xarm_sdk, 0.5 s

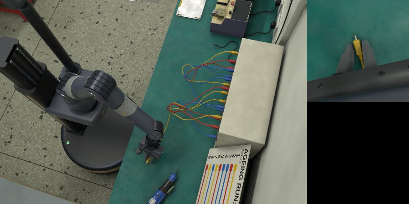R 478 -191 765, -12 -44 -89, -97 25 0, 19. Base. Camera 749 -410 2248, -21 32 -92, 95 30 -11
arm.set_servo_cartesian([478.2, -191.3, 765.3, 179.8, -27.3, -104.3])
arm.set_gripper_position(146)
base.move(0.0, 0.0, 0.0)

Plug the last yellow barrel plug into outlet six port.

arm.set_servo_cartesian([478.6, -190.8, 770.7, 179.7, -27.3, -104.5])
arm.set_gripper_position(0)
base.move(0.1, 0.0, 0.0)
